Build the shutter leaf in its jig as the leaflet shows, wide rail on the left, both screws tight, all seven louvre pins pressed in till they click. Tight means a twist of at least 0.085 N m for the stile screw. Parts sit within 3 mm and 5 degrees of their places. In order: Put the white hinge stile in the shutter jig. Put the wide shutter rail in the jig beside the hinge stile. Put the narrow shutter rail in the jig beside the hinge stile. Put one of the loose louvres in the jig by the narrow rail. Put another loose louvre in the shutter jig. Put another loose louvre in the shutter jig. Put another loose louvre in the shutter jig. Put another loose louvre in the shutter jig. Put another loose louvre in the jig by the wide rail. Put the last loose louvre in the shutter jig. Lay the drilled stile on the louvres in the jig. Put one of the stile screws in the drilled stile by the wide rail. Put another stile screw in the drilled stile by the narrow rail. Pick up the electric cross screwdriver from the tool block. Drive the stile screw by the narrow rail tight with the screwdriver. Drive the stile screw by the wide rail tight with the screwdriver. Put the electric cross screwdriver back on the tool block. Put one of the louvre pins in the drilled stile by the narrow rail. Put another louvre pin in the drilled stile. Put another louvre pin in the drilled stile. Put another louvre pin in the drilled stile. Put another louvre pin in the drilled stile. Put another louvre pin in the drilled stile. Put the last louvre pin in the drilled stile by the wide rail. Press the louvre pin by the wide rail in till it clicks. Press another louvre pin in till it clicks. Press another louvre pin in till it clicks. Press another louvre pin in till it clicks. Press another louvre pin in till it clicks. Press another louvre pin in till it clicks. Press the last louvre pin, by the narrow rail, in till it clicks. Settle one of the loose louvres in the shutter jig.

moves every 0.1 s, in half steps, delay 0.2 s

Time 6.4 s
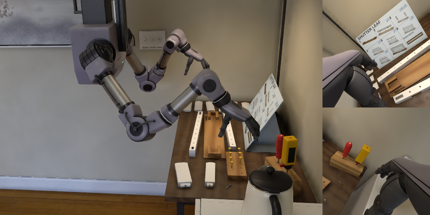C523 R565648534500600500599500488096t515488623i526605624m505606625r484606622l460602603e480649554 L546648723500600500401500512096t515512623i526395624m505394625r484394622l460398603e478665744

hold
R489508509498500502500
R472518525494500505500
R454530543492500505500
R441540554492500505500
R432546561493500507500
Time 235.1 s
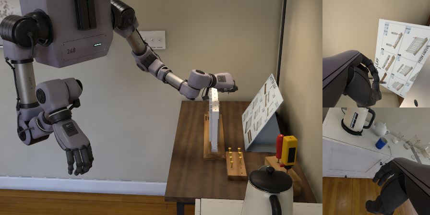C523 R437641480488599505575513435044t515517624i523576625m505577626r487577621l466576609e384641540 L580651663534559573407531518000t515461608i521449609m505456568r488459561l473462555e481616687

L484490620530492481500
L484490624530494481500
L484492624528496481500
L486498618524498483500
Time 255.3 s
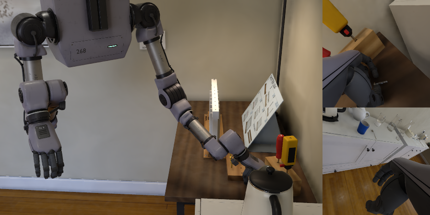C523 R419641477489599508552512416044t515517624i523576625m505577626r487577621l466576609e387641550 L590718556500600500401500511008t516470608i522438610m505457574r489460566l473462559e509637607

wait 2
Lt500498501i500503501
Lt500496501i500504501
hold
L498504502t500497500i500505500
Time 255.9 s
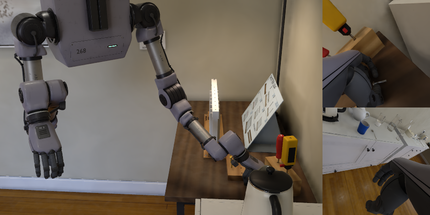C523 R419641477489599508552512416044t515517624i523576625m505577626r487577621l466576609e387641550 L590719556500600500401500511007t516469608i522438609m505457574r489460566l473462559e509637607

Lt500497500i500505500
hold
Lt500497501i500504501
Lt500497501i500504501
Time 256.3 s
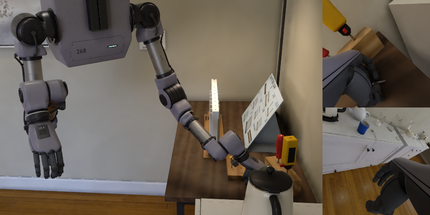C523 R419641477489599508552512416044t515517624i523576625m505577626r487577621l466576609e387641550 L591719556500600500401500511000t516465608i522445609m505457574r489460566l473462559e510637607

hold
Lt500501500i500501500
Lt500498498i500503497m500500499r500500499l500500499
Lt501495497i500505496m500500497r500500497l500500497
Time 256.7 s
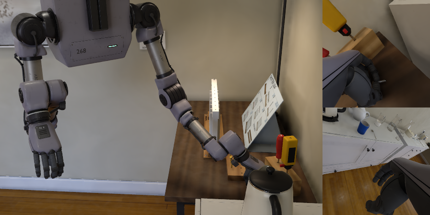C523 R419641477489599508552512416044t515517624i523576625m505577626r487577621l466576609e387640550 L591719556500600500401500511000t516462608i521449610m505457574r489460566l473462559e510636607

L498498502i500504497
L498488502t500498499i500502499m500500497r500500497
L500476502m500500497r500500497l500499498
L500466500t501498500i500503499m500500497r500499498
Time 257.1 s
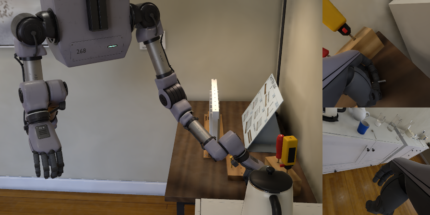C523 R419641477489599508552512416044t515517624i523576625m505577626r487577621l466576609e387641550 L590719556500600500401500511000t516461607i521449608m505457572r489460563l473462557e510637607

L500460500
L500458500
L500468500t501497499
hold
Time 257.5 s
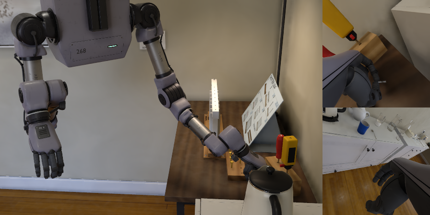C523 R419641477489599508552512416044t515517624i523576625m505577626r487577621l466576609e387641550 L590712556500600500401500511000t516461608i521450609m505456568r489459561l473461555e508637611

L500496500
hold
hold
L491482515512500495500
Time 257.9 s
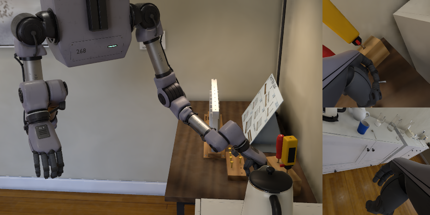C523 R419641477489599508552512416044t515517624i523576625m505577626r487577621l466576609e387641550 L590708556500600500401500511000t516461608i521450609m505457568r488459561l473461555e508637613

L481460532523498490500
L471446547531498485500
L468434558536496482500
L464424566540494482500
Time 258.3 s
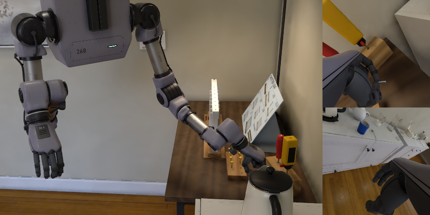C523 R419641477489599508552512416044t515517624i523576625m505577626r487577621l466576609e387641550 L589704560504600508401503510000t516461608i521450609m505457568r488459561l473461555e506638615

L461418570544494480500
L459418572544494480500
L459416576546494479500
L460418578546494477500
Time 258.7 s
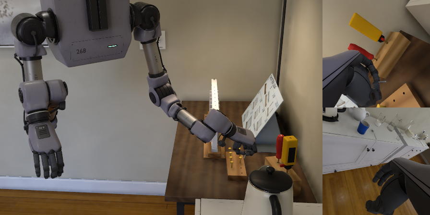C523 R419641477489599508552513416044t515517624i523576625m505577626r487577621l466576609e387641550 L582688574516592535401514509000t516461608i521450609m505457568r488459561l473461555e497639622

L460420578548496477500
L460422578546496479500
L462422578546494479500
L460426580546494479500
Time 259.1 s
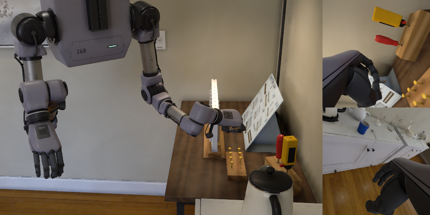C523 R419641477489599508552513416044t515517624i523576625m505577626r487577621l466576609e387641550 L573670591528572563404526513000t516461608i521450609m505457568r488459561l473461555e488639629

L460428580546496479500
L459436576546496479500
L465450568546496479500
L473480549541498484500
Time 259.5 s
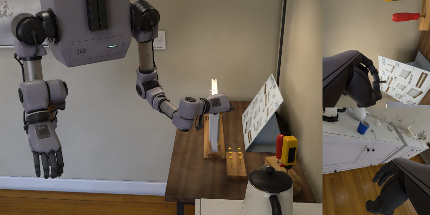C523 R419641477489599508552513416044t515517624i523576625m505577626r487577621l466576609e387641550 L565652609535544583408535520000t516461608i521450609m505457568r488459561l473461555e482636641

L483506532533500489500
L491520515521500492500
L497522506
L498518502
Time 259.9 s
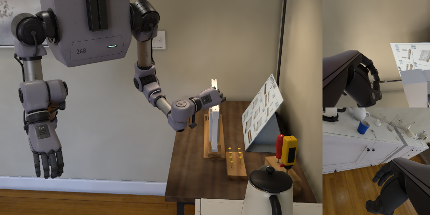C523 R419641477489599508552513416044t515517624i523576625m505577626r487577621l466576609e387641550 L559646620537514592413539529000t516461608i521450609m505457568r488459561l473461555e480632651

L500512500
L500506500
hold
hold
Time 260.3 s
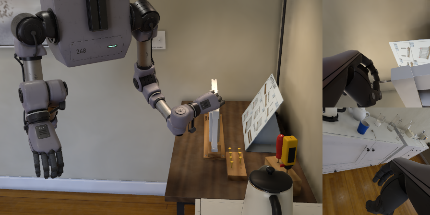C523 R419641477489599508552512416044t515517624i523576625m505577626r487577621l466576609e387641550 L559649621537509592413539531000t516461608i521450609m505457568r488459561l473461555e479633650

L500502500503500506500
L502504500505500512500
L502506500506500516500
L502506500506500518500
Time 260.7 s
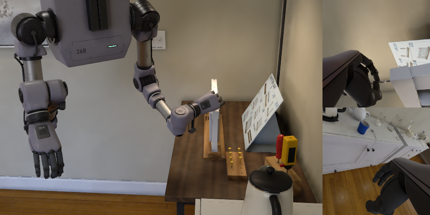C523 R419641477489599508552512416044t515517624i523576625m505577626r487577621l466576609e387641550 L559650621537509592413538531000t516461608i521450609m505457568r488459561l473461555e479633650

L502506500504500518500
L502504500503500514500
L502502500503500510500
L500502500503500508500
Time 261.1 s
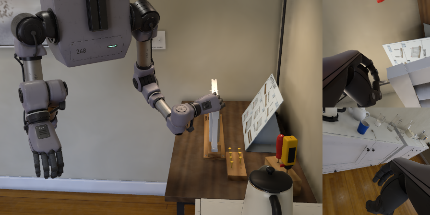C523 R419641477489599508552512416044t515517624i523576625m505577626r487577621l466576609e387641550 L559651621536510593409525532000t516461608i521450609m505457568r488459561l473461555e479633650

hold
L500502500500500502500
hold
hold
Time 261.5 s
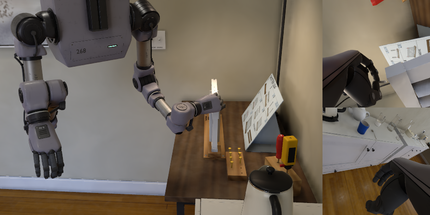C523 R419641477489599508552512416044t515517624i523576625m505577626r487577621l466576609e387641550 L559651621535510593408520533000t516461608i521450609m505457568r488459561l473461555e479633650

hold
L500498500498500496500
L500496500497500490500
L498494500494500484500
L498494500494500482500
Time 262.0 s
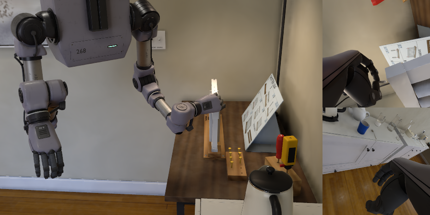C523 R419641477489599508552512416044t515517624i523576625m505577626r487577621l466576609e387641550 L559651621535511593408521532000t516461608i521450609m505457568r488459561l473461555e479633650

L498496502494500484500
L498496502495500486500
L500496500497500490500
L500498500499500494500
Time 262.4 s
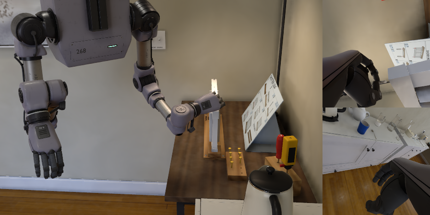C523 R419641477489599508552512416044t515517624i523576625m505577626r487577621l466576609e387641550 L559650621537511592411533531000t516461608i521450609m505457568r488459561l473461555e479633651

L500498500500500496500
hold
hold
hold
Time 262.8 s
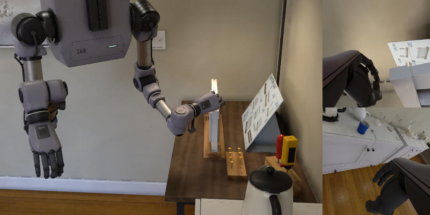C523 R419641477489599508552512416044t515517624i523576625m505577626r487577621l466576609e387641550 L559650621537510592413538531000t516461608i521450609m505457568r488459561l473461555e479633651

L500506502498500498500
L500510502
L498512502498500498500
L498510500
L500508500
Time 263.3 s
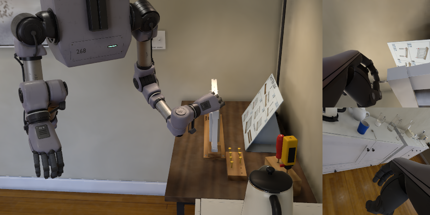C523 R419641477489599508552512416044t515517624i523576625m505577626r487577621l466576609e387641550 L559651622537510592413539531000t516461608i521450609m505457568r488459561l473461555e479633651

hold
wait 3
L500502498
L500504498502500500500
L500506500
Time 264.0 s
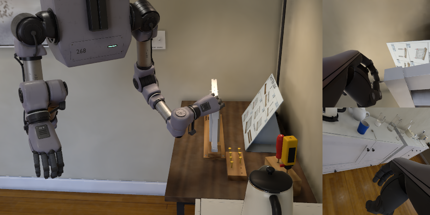C523 R419641477489599508552512416044t515517624i523576625m505577626r487577621l466576609e387641550 L559652622537511592413539531000t516461608i521450609m505457568r488459561l473461555e479633650

L500506500
L500506500
L500506500
L500506500
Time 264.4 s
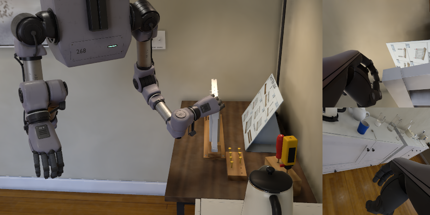C523 R419641477489599508552512416044t515517624i523576625m505577626r487577621l466576609e387641550 L559653621537510592413539531000t516461608i521450609m505457568r488459561l473461555e479633650

L500506500
hold
hold
Li500504498
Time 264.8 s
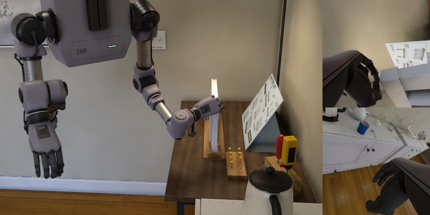C523 R419641477489599508552512416044t515517624i523576625m505577626r487577621l466576609e387641550 L559655621537510592413539531000t516461608i521450609m505457568r489459561l473461555e479633649

Lt500499500i500502499
Lt500501500i500499500
hold
Lt500501500i500499500
Lt500501500i500499500
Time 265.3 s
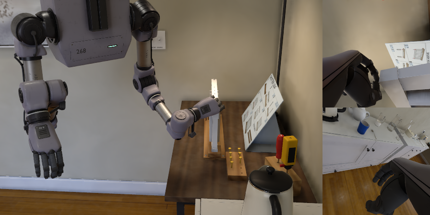C523 R419641477489599508552512416044t515517624i523576625m505577626r487577621l466576609e387641550 L559655621537510592413539531000t515462608i521449609m505457568r488459561l473461555e479633649

Lt500502500i500498500
Lt500506500i501493500m500500501r500500501l500500501
Lt500509500i501489500m500500503r500501503l500501503
Lt500507500m500500505r500501504
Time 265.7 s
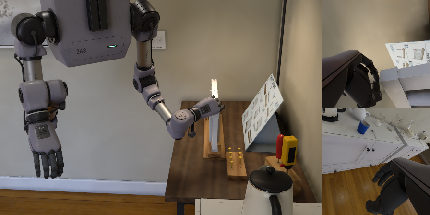C523 R419641477489599508552512416044t515517624i523576625m505577626r487577621l466576609e387641550 L559655621537510592413539531000t515463608i521448609m505457568r488459561l473461555e479633649

Lt500503500l500501503
Lm500500503r500500502
hold
L497488490r500500501l500500501
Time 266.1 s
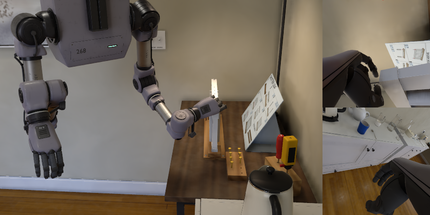C523 R419641477489599508552512416044t515517624i523576625m505577626r487577621l466576609e387641550 L559655621537510592413539531009t515471608i522437609m505457572r489460564l473462558e479633649

L492472479r500500501
L489454469496502504500
L486438463493504509500
L490438457486508521500
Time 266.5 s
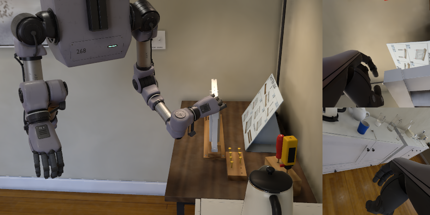C523 R419641477489599508552512416044t515517624i523576625m505577626r487577621l466576609e387641550 L558652619537510592413539531009t515471608i522437609m505457574r489460566l473463559e478634648

L495450450477514534500
L498468442470520543500
L500482436468522543500
L499492430468524541500
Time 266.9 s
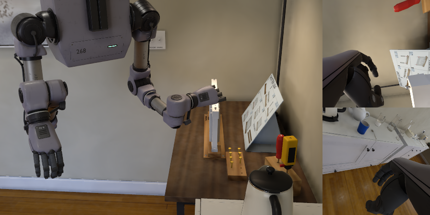C523 R419641477489599508552512416044t515517624i523576625m505577626r487577621l466576609e387641550 L556641610540526588410528532009t515471608i522437609m505457574r489460566l473463559e472635643

L501500426466524544500
L496504424466524544500
L492506424468526541500
L486508421466526544500
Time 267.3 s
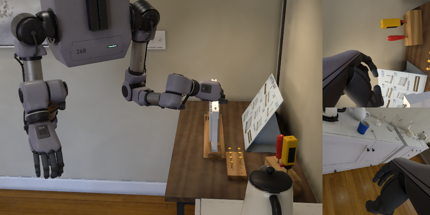C523 R419641477489599508552512416044t515517624i523576625m505577626r487577621l466576609e387641550 L556640595539559571410508543009t515471608i522437609m505457574r489460566l473463559e468638630

L484508419468526543500
L478504418468528543500
L472502416468530543500
L468498423470528539500
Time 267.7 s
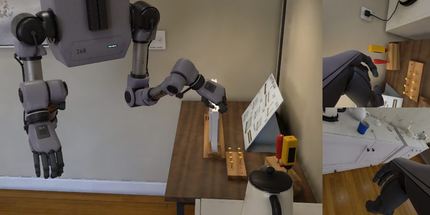C523 R419641477489599508552512416044t515517624i523576625m505577626r487577621l466576609e387641550 L553643577528583547420493559009t515471608i522437609m505457574r489460566l473463560e473640618

L465494429472526537500
L464492441475524533500
L469492455480520526500
L479494472486512520500
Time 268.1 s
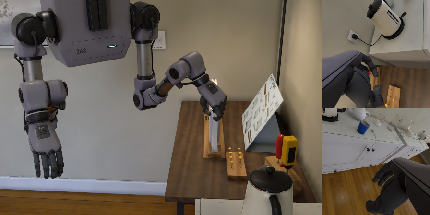C523 R419641477489599508552512416044t515517624i523576625m505577626r487577621l466576609e387641550 L546643559509597523438487577009t515471608i522437609m505457574r489460566l473463560e483641612

L491498489
L498500498498500502500
hold
hold
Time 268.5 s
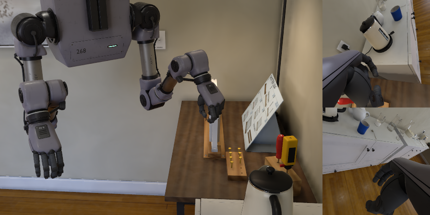C523 R419641477489599508552512416044t515517624i523576625m505577626r487577621l466576609e387641550 L541641552498599514448487584009t515471608i522437609m505457574r489460566l473463559e489641613

B500501504
B500503512
L502500502 B500506522
B500509532
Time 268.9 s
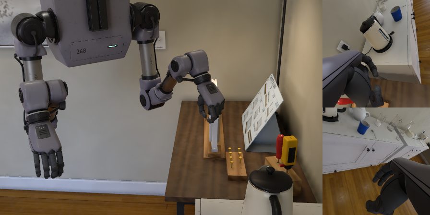C523 R419641477489599508552512416044t515517624i523576625m505577626r487577621l466576609e387641550 L541641553498599513447488584009t515471608i522437609m505457574r489460566l473463560e489641613

B500512543
B499514552
B499517561
B499518566
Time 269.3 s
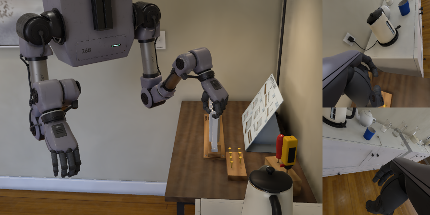C523 R433641478489599507560513421044t515517624i523576625m505577626r487577621l466576609e394641548 L547641565497599513440488579009t515471608i522437609m505457574r489460566l473463560e490641620

B499520572
B499521577
B499522578
B499522582
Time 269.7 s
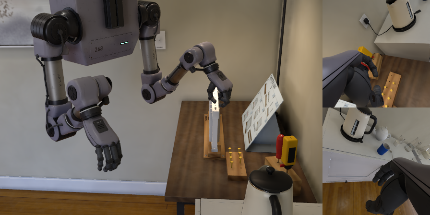C523 R462641485487599505574513434044t515517624i523576625m505577626r487577621l466576609e410641546 L557641592494599512426488566009t515471608i522437609m505457574r489460566l473463560e490641636

B498522583
B498522580
B499521575
B499519571
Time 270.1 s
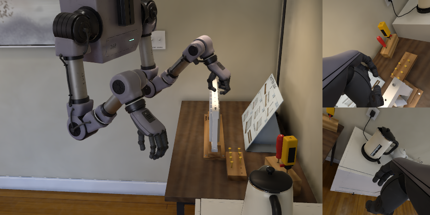C523 R494641501486599502588513454044t515517624i523576625m505577626r487577621l466576609e429641548 L561641628491599510412488546009t515471608i522437609m505457574r489460566l473463560e485641655

B499518566
B499517561
B500515552
B500512543
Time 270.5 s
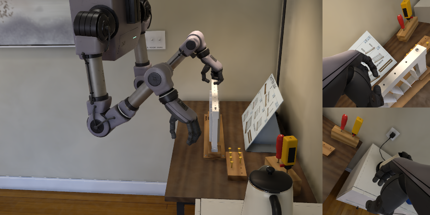C523 R518641522486599499595513473044t515517624i523576625m505577626r487577621l466576609e445641554 L557641660489599508404488527009t515471608i522437609m505457574r489460566l473463560e477641670

B500508532
B500506522
B500503511
hold
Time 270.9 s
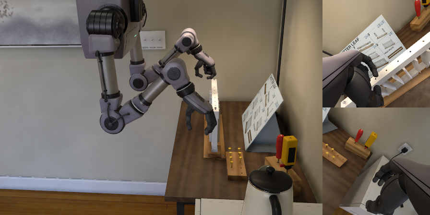C523 R532641537487599497598513486044t515517624i523576625m505577626r487577621l466576609e455641559 L551641679489599507402488514009t515471608i522437609m505457574r489460566l473463560e471641678

hold
hold
hold
R504500502t500499500i500501500l500501500
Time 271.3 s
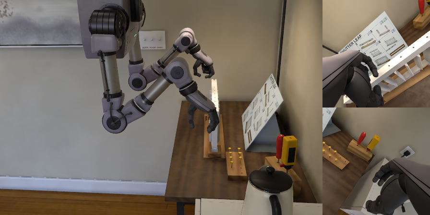C523 R533641539487599497598513488044t515517624i523576625m505577626r487577621l466576609e456641560 L550641682488599506401488512009t515471608i522437609m505457574r489460566l473463560e470641679

R528502503502498498500t500496500i500504500m500503499r500504500l499504500
R559506506504496496500t500493500i501507500m500506499r499507500
R587508509506494495500m500506500l499504500
R604508514505494493500l499503500
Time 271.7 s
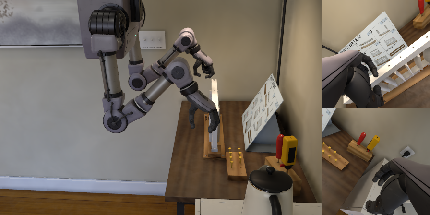C523 R535642540488599497599512489046t515516624i523577625m505577625r486578621l466578609e458640560 L550641682488599507401488512009t515471608i522437609m505457574r489460566l473463560e470641679

R618508516503492494500
R625510520503492494500l500502500
R631510521503490494500
R631510521501490494500
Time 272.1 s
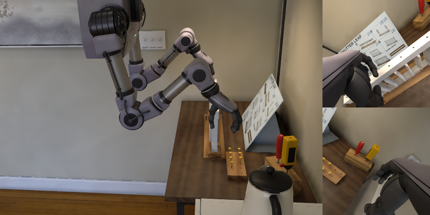C523 R556644542491600500599509494057t515511624i524583625m505583625r486584621l465582609e474638563 L550641682488599507401488512009t515471608i522437609m505457574r489460566l473463560e470641679

R629510521499490494500
R627508521499490494500
R625508522499490492500
R619506522499490492500
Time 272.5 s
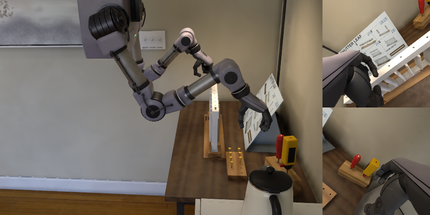C523 R584646547494600501600506501058t515510624i524583625m505583625r486584621l464583609e494631566 L550641682488599507401488512009t515471608i522437609m505457574r489460566l473463559e470641679

R598506518497492492500
R580504516497494492500
R558504512499496494500
R537502506500498496500
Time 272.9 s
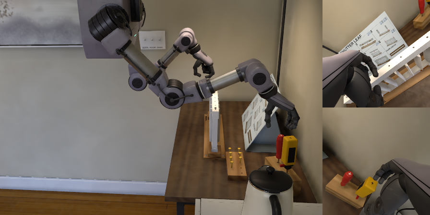C523 R608647551497600501600503508058t515510624i524583625m505583625r486584621l464583609e511619567 L550641682488599507401488512009t515471608i522437609m505457574r489460566l473463560e470641679

R520502502
R512500503
R506502501500500498500
hold
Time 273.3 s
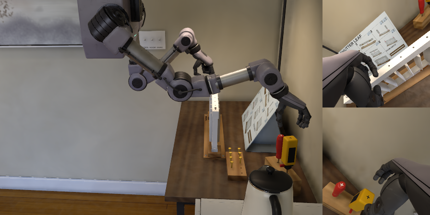C523 R618648553500600500599500510058t515510624i524583625m505583625r486584621l464583609e517613567 L550641682488599507401488512009t515471608i522437609m505457574r489460566l473463560e470641679

hold
hold
R498516500
R498532498500498500500
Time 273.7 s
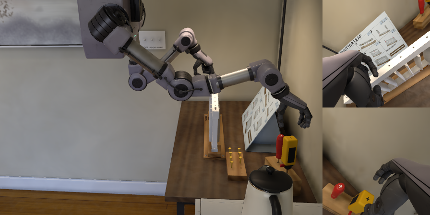C523 R619648553501600500599499510058t515510624i524583625m505583625r486584621l464583609e517612567 L550641682488599507401488512009t515471608i522437609m505457574r489460566l473463560e470641679

R498546498
R498550498
R498554500
R498554502
